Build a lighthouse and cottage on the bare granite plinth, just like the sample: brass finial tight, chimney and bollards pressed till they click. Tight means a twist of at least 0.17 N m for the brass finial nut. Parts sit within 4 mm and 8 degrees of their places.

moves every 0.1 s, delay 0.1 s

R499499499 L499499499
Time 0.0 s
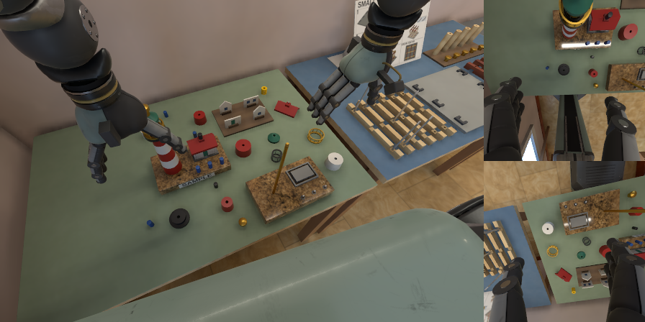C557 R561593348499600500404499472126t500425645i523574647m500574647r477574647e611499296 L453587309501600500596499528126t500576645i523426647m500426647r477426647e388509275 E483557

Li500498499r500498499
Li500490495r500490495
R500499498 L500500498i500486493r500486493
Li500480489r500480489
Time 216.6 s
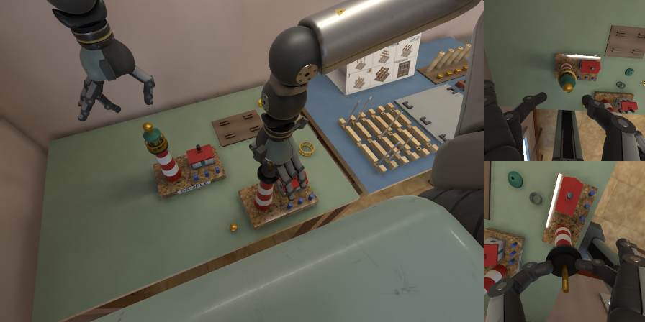C557 R519626322501600496570496428031t500474629i523585642m500523631r477585642e584522333 L436592350500600500594500535055t500537645i523398629m500464647r477397629e412499279 E479557

R500510498t500504499m500495498
Ri500500499r500500499
Ri500501499r500501499
Ri500501499r500501499
hold
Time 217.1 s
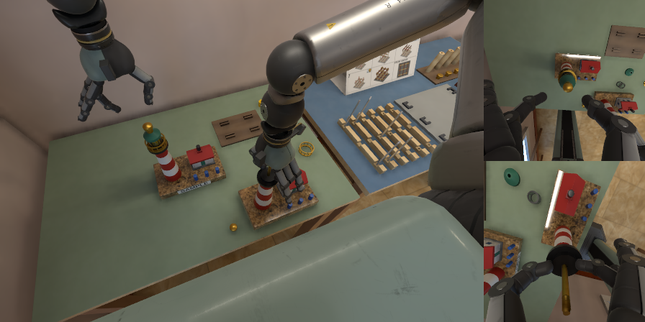C557 R519630322501600496569497428031t500475629i523583642m500523631r477583643e583525335 L436592350500600500594500535055t500537645i523398629m500464647r477397629e412499279 E479557

Rm500494498
Rt500499505i500503498m500500504r500503498
Rt500482515i500510494m500517515r500510494
Rt500462518i500513491m500538518r500515490
Rt500458513i500513491m500546512r500516489
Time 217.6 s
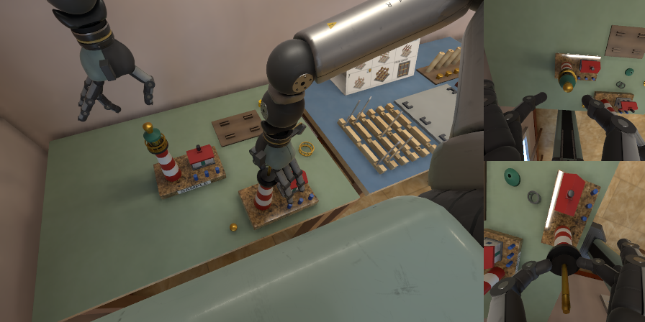C557 R519630322501600496569497428044t500469637i523588639m500531640r477588639e583525335 L436592350500600500594500535055t500537645i523398629m500464647r477397629e412499279 E479557

Rt500465505i500510492m500532503
Rr500506495
Rt500489497i500504497m500507498
Rt500494498m500505499
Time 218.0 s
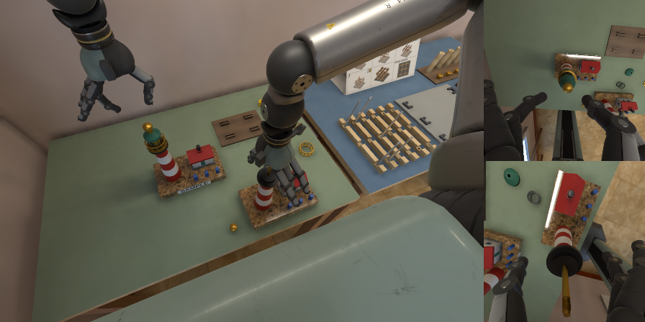C557 R519630322501600496569496428124t500428646i523600630m500570648r477602630e583525335 L436592350500600500594500535055t500537645i523398629m500464647r477397629e412499279 E479557

Rt500498498i500502499m500500499
R500494499t500503499m500495499
R500488499t500508500m500491500
R500484499t500510500m500490500
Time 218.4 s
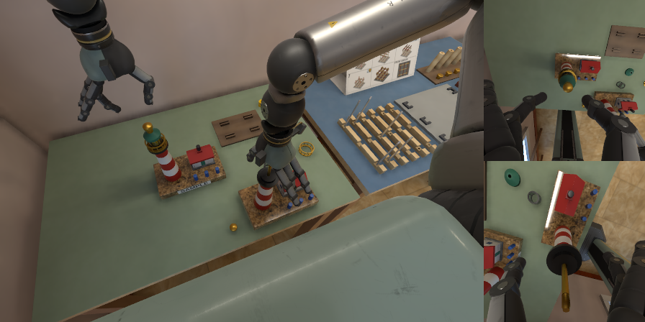C557 R519628322501600496570497428120t500430645i523603629m500567647r477602629e584524334 L436592350500600500594500535055t500537645i523398629m500464647r477397629e412499279 E479557

R501483501t500511500m500489500
R506490508t500509500m500489500
R511499516t500507500m500489500
R518508527t500506500m500489500
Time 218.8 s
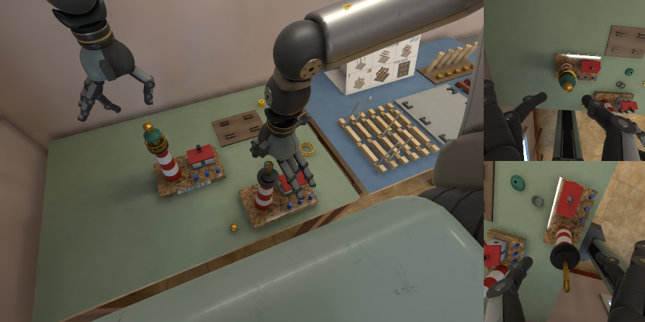C557 R521624326501600496569497428097t500441646i523602629m500555647r477602629e588523332 L436592350500600500594500535055t500537645i523398629m500464647r477397629e412499279 E479557

R522514534t500506499m500488500e516511495
R523518533t500507499m500488500e513511496
R520518528t500508499m500488500
R514514518t500508500m500488500
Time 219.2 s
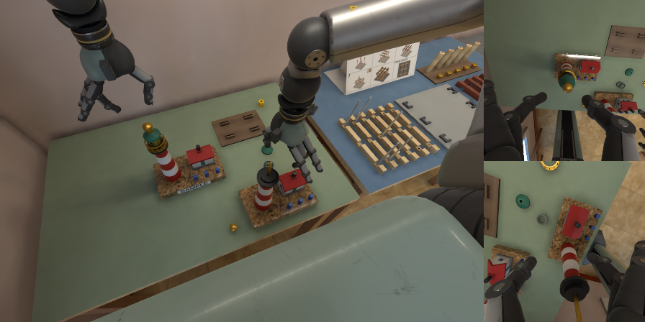C557 R531631340501600496570496428076t500447645i523602629m500541647r477602629e595528330 L436592350500600500594500535055t500537645i523398629m500464647r477397629e411499279 E479557

R508508510501500499500t500509500m500488500
R503503504t500509500m500495500
Rt500509500m500495500
R500499498t500509500m500497500
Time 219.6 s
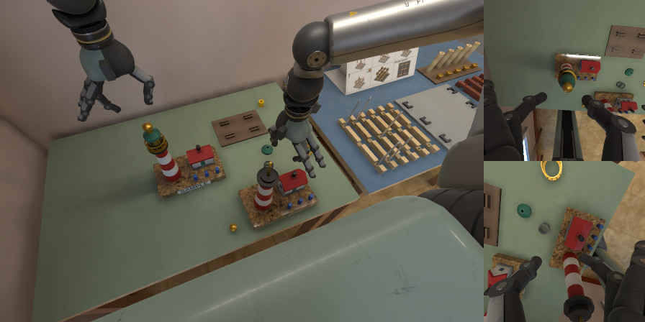C557 R533634343502600496570496428058t500456645i523602629m500532647r477602629e596529330 L436592350500600500594500535055t500537645i523398629m500464647r477397629e411499279 E479557

R500499498t500510500
Rt500507500m500499500
Rt500505499i500499501m500490498r500499501 B506496507
Rt500501500i500500499m500499500r500501500 B517489518
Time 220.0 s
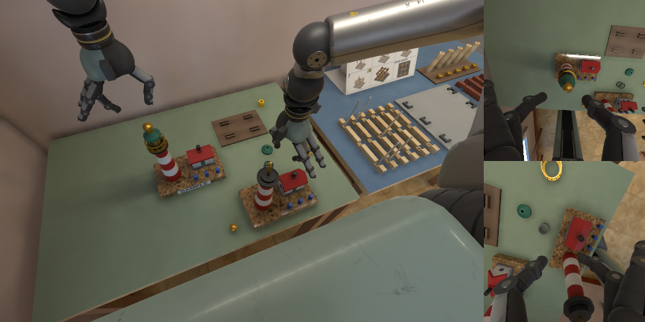C557 R533634343502600497570497428046t500465645i523602629m500528647r477602629e596529331 L436592350500600501594500535055t500537645i523398629m500464647r477397629e411499280 E479557

Rt500503500 B529482531
Rt500504500i500501499 B538477540
B544473546
B547472549
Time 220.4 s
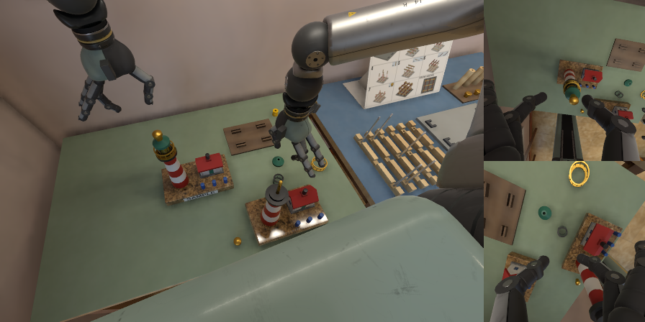C557 R533634344502600497570496428043t500468645i523603628m500528647r477602630e596529330 L436593351500600500594500535055t500537645i523398629m500464647r477397629e412499280 E479557

Rm500501500 B545473548
B540476543
B531481535
B521487524
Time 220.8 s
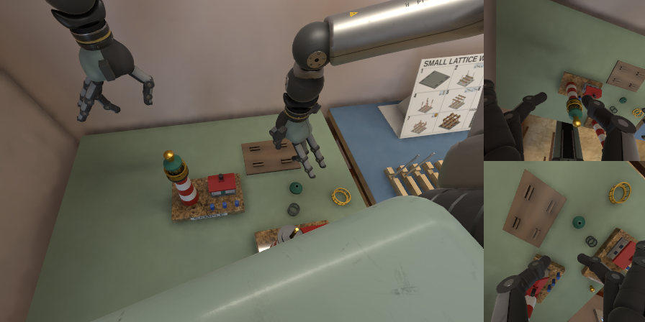C558 R533634342502600496570496428042t500469645i523603629m500529647r477602630e597529325 L436593349500600500594500535055t500537645i523398629m500464647r477397629e411499276 E479557

B510494511
hold
L500498495500500500500
L500499497
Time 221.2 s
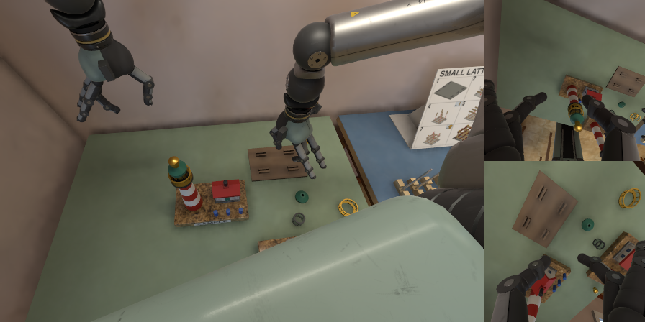C557 R533633343502600497570496428042t500469645i523603629m500529647r477602630e596529329 L436592349500600500594500535055t500537645i523398629m500464647r477397629e411499278 E479557

hold
hold
hold
hold
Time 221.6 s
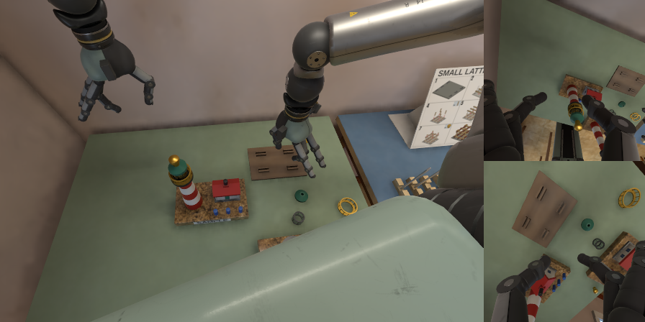C557 R533634343502600496570496428042t500469645i523603629m500529647r477602630e596529329 L436593350500600500594500535055t500537645i523398629m500464647r477397629e412499279 E479557

hold
R503502502
R508507510
R515515521
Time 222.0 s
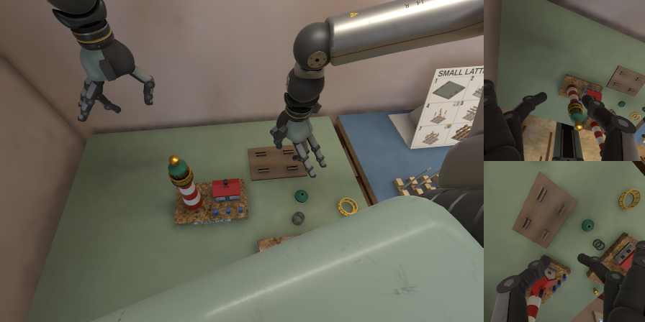C557 R535635346502600497570496428042t500469645i523603629m500529647r477602630e597530330 L436592350500600500594500535055t500537645i523398629m500464647r477397629e412499279 E479557

R521521530e507517500 L500501500
R527526537500499500500e506523501
R531529541e506526501
R531531541501498500500e501524503
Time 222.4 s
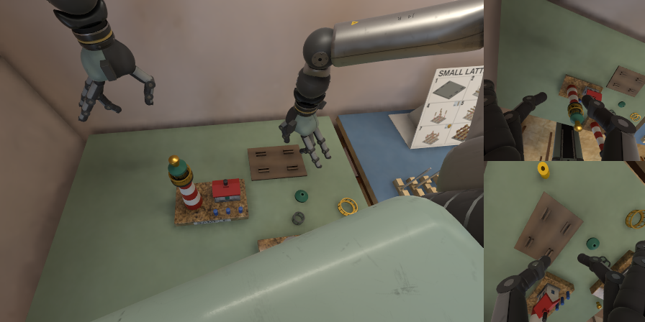C557 R546646361502600496570496429042t500469645i523603629m500529647r477602630e600539329 L437593350500600500594500535055t500537645i523398629m500464647r477397629e412499279 E479557

R530532540501496499500e495524506
R529532541e491525508
R528533541502500500500e485522510 Le502502502
R524530538502502500500
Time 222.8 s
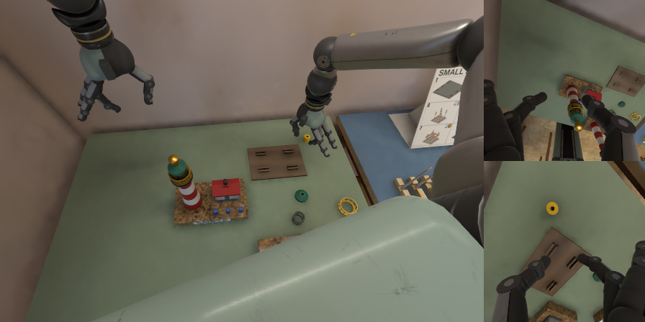C557 R558659377503600496573495431042t500469645i523603629m500529647r477602630e598546331 L436592350500600500594500535055t500537645i523398629m500464647r477397629e411499279 E479557

R520526534501503500500
R513518524501503500500
R507509513
R503503505e495511502
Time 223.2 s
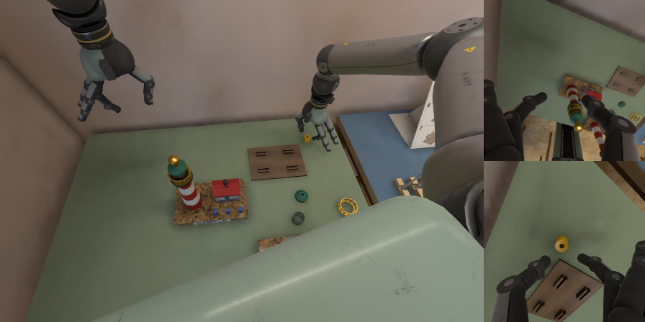C557 R567670390503600497570496429042t500469645i523603629m500529647r477602630e590554335 L436592350500600500594500535055t500537645i523398629m500464647r477397629e411499278 E479557

R501500501
hold
hold
R499499499
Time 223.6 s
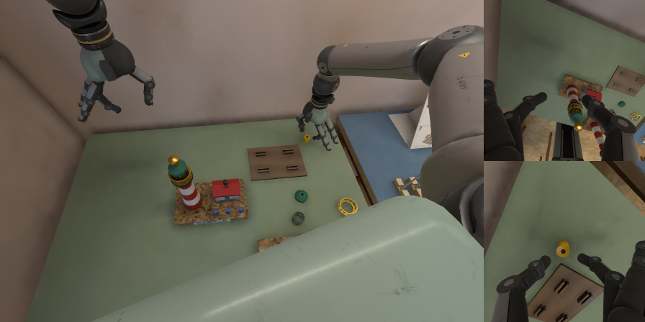C557 R567670391503600498570496429042t500469645i523603629m500529647r477602630e590556335 L436593350500600500594500535055t500537645i523398629m500464647r477397629e411499279 E479557

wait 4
R499498499
hold
hold
hold
R500503499t500503500m500497500r500501499
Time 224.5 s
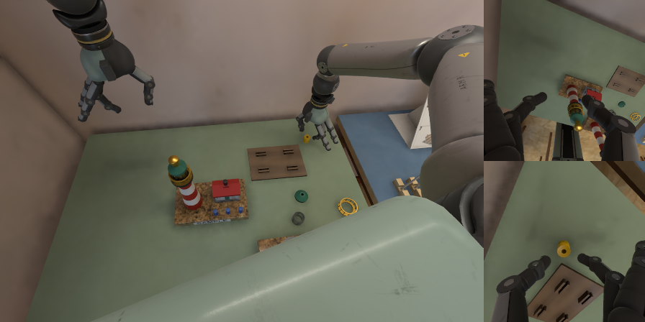C557 R567670391503600498570496429042t500469645i523603629m500529647r477602630e590556335 L436593350500600500594500535055t500537645i523398629m500464647r477397629e411499279 E479557

R500508499t500505499i500499501m500492498
R500513499500501500500t500501500i500499500m500498500
R500515500t500502500m500497499
R500513499m500502501r500502498
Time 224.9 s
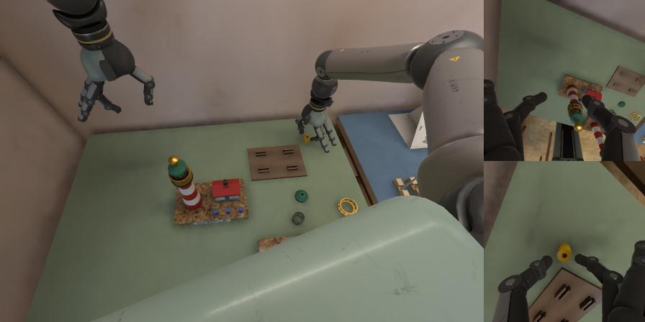C557 R567675392503600497570496428035t500472644i523602630m500524646r477601631e589558336 L436593350500600500594500535055t500537645i523398629m500464647r477397629e411499279 E479557

R499508499i500501499
R500503498i500500501
R500500498i500501500
hold
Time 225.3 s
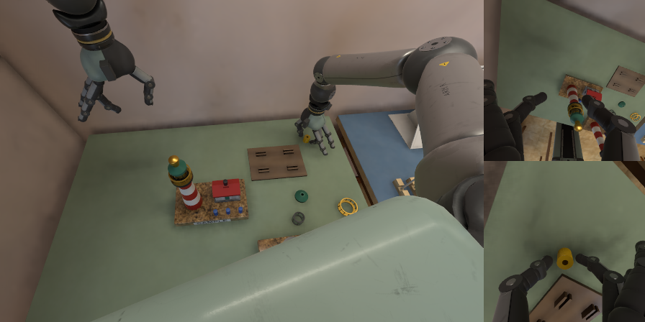C557 R567678392503600498570496428036t500473645i523603629m500526647r477601631e587561336 L436593350500600500594500535055t500537645i523398629m500464647r477397629e411499279 E479557

hold
Rt500501500m500498500r500502498
R500498499500499500500t500504500m500495500
hold
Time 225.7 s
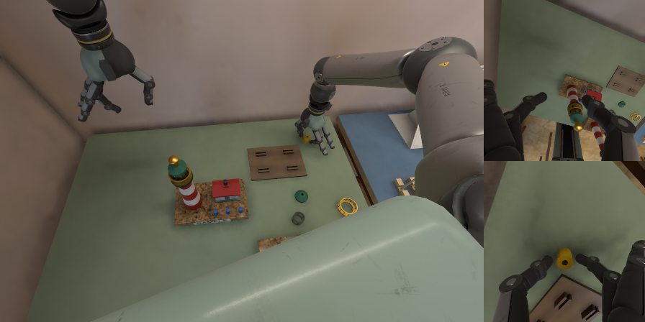C557 R567678392503600498570496429033t500473645i523601630m500524647r477600631e587561336 L436593350500600500594500535055t500537645i523398629m500464647r477397629e411499279 E479557

Rt500504500m500495500
R499499498t500504500m500495500
Rt500504500m500495500
Rt500504501m500495500
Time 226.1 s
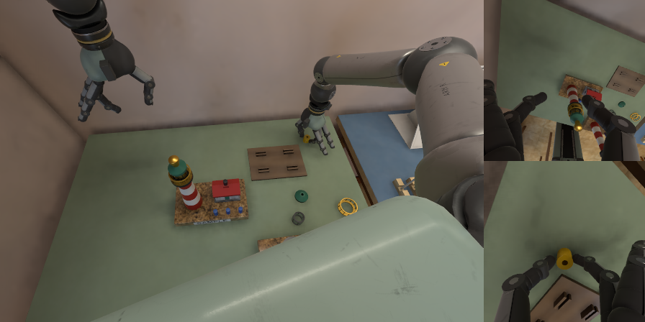C557 R567678392503600498570496429023t500478645i523601630m500518647r477600631e587561336 L436593350500600500594500535055t500537645i523398629m500464647r477397629e411499279 E479557

Rt500504501m500495500
Rt500501500m500496499
R500498499t500505498i500499500m500489496r500500499
R500493498t500510495i500496503m500482492r500497502
R499486497t500512495i500493506m500481492r500494505
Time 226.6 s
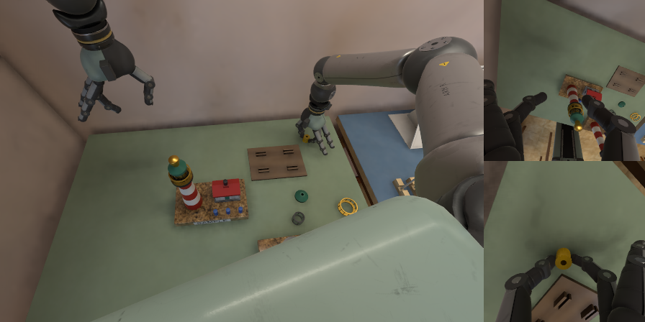C557 R567678392503600497570496429018t500479645i523598633m500516646r477597634e587561336 L436593350500600500594500535055t500537645i523398629m500464647r477397629e411499279 E479557

R494479492501501500500t500514495i500494505m500481492r500494504
R487475484i500496503r500496503
R478471473i500496502r500497502
R470468464i500497502r500495503
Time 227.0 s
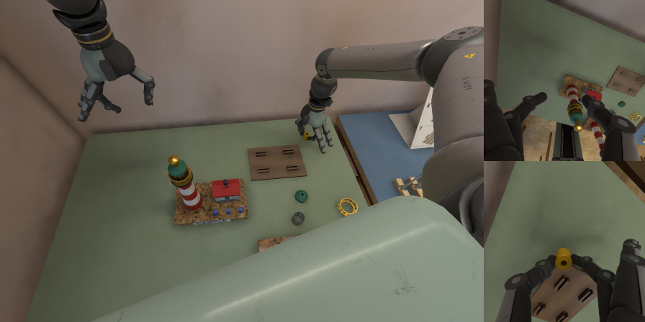C557 R562668385502600498569497428017t500480644i523591639m500515646r477591638e594555333 L436593350500600500594500535055t500537645i523398629m500464647r477397629e411499278 E479557

R465466460i500497502r500496502 L499499498
R464466460i500495503r500496502
R463466460i500496503r500495502
R464465461r500494503e495485502
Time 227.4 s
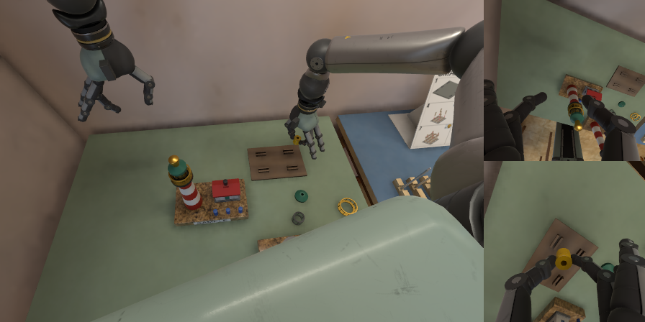C557 R546653369502600499569498428017t500480644i523586641m500516646r477586641e599549331 L436592350500600500594500535055t500537645i523398629m500464647r477397629e411499279 E479557

R465464460e491480504
R466465459i500502499r500494503e486477506
R469468461e484473506
R474474464e484476505
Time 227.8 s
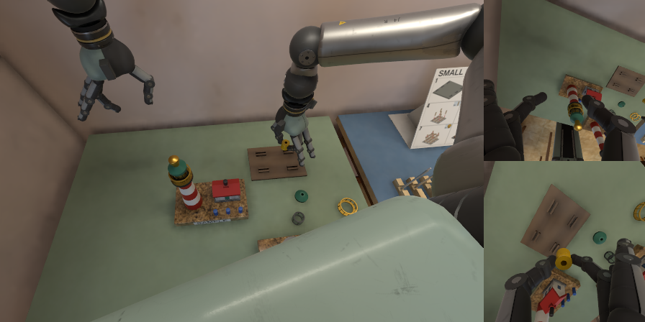C557 R532639352502600498569497428017t500480644i523587641m500516646r477579645e595539333 L436593350500600500594500535055t500537645i523398629m500464647r477397629e412499279 E479557

R481481474e486485504
R488488484e490492503
R495494491
hold
